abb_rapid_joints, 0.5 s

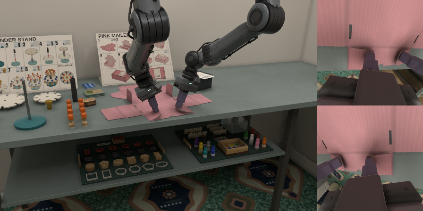R joints -20 -6 -6 80 -23 -57 24, 247 -60 29, 1 34 -94, -3 -94 -34, 0. L joints -18 -5 -8 79 -25 -57 26, 250 54 29, -1 -34 -94, -2 -94 34, 0. Torso joints 704. Base. Camera -798 576 522, 82 -42 -38, -45 -89 1
T_ROB_R: MoveAbsJ [-19.9,-6.3,-5.7,80.0,-22.7,-56.8,24.2], vmax, fine, tool0;
T_ROB_R: g_MoveTo 0.0;
T_ROB_L: MoveAbsJ [-18.0,-4.7,-8.0,78.5,-24.9,-57.4,26.2], vmax, fine, tool0;
T_ROB_L: g_MoveTo 0.0;
Set_torso [704.4];
Set_base [0.0,0.0,0.0];

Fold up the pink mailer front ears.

T_ROB_R: MoveAbsJ [-22.2,-4.8,-9.3,86.0,-19.3,-60.8,24.6], vmax, fine, tool0;
T_ROB_R: g_MoveTo 0.4;
T_ROB_L: MoveAbsJ [-19.1,-3.5,-11.1,83.8,-22.1,-61.8,26.7], vmax, fine, tool0;
T_ROB_L: g_MoveTo 40.0;
Set_base [0.1,0.0,0.0];
